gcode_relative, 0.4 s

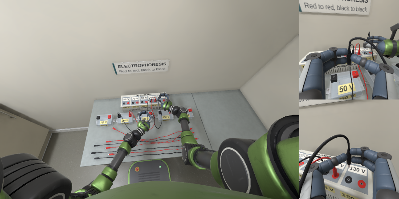R 653 -152 1009, 95 31 0, 31 -95 10, 6, tips 0 -12 128, 12 10 131, -12 11 131. L 496 -15 1024, 98 -21 0, -21 -97 -9, 6, tips 0 12 128, 12 -11 131, -12 -11 131. Base. Camera 103 -7 1790, 55 -5 -84, -9 -100 0

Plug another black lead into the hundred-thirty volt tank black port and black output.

T1 G91 G1 X0.4 Y0.7 Z-4.8 A0.0 B0.0 C0.0 S0.0
T2 G91 G1 X-0.1 Y-0.1 Z-4.5 A0.0 B0.0 C0.0 S0.0
